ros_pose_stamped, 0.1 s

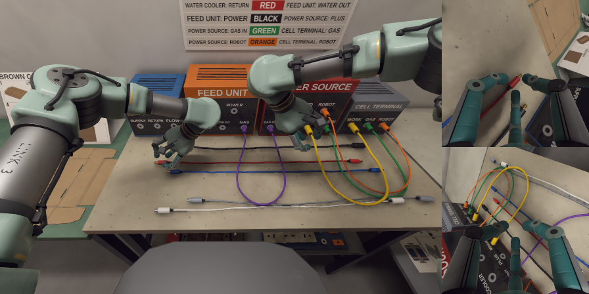R 497 -252 170, 0 -65 -76, 0 76 -65, 28, tips 0 -22 147, 19 11 147, -19 11 147. L 522 191 63, 2 64 -77, 2 77 64, 29, tips 0 22 147, 19 -11 147, -19 -11 147. Base. Head 0 45. Camera 109 -1 527, 71 0 -71, 0 -100 0
right_pose: {position: {x: 0.4974, y: -0.2520, z: 0.1701}, orientation: {x: 0.002, y: -0.939, z: 0.344, w: 0.001}}
right_gripper: {position: 0.0281}
right_thumb: {thumb_x: 0.0000, thumb_y: -0.0221, thumb_z: 0.1468}
right_index: {index_x: 0.0189, index_y: 0.0112, index_z: 0.1467}
right_middle: {middle_x: -0.0190, middle_y: 0.0113, middle_z: 0.1466}
left_pose: {position: {x: 0.5225, y: 0.1909, z: 0.0629}, orientation: {x: 0.011, y: 0.939, z: 0.342, w: 0.007}}
left_gripper: {position: 0.0285}
left_thumb: {thumb_x: 0.0000, thumb_y: 0.0223, thumb_z: 0.1467}
left_index: {index_x: 0.0195, index_y: -0.0112, index_z: 0.1467}
left_middle: {middle_x: -0.0192, middle_y: -0.0108, middle_z: 0.1467}
base: {forward: 0.0000, left: 0.0000, turn_left: 0.000}
head: {pan: -0.001, tilt: 0.780}

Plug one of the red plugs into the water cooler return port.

right_gripper: {position: 0.0286}
right_thumb: {thumb_x: 0.0000, thumb_y: -0.0223, thumb_z: 0.1468}
right_index: {index_x: 0.0191, index_y: 0.0114, index_z: 0.1468}
right_middle: {middle_x: -0.0192, middle_y: 0.0115, middle_z: 0.1467}
left_pose: {position: {x: 0.5375, y: 0.2005, z: 0.0456}, orientation: {x: 0.009, y: 0.939, z: 0.343, w: 0.000}}
left_gripper: {position: 0.0203}
left_thumb: {thumb_x: 0.0000, thumb_y: 0.0203, thumb_z: 0.1457}
left_index: {index_x: 0.0175, index_y: -0.0102, index_z: 0.1457}
left_middle: {middle_x: -0.0172, middle_y: -0.0098, middle_z: 0.1457}
base: {forward: 0.0000, left: 0.0001, turn_left: 0.000}
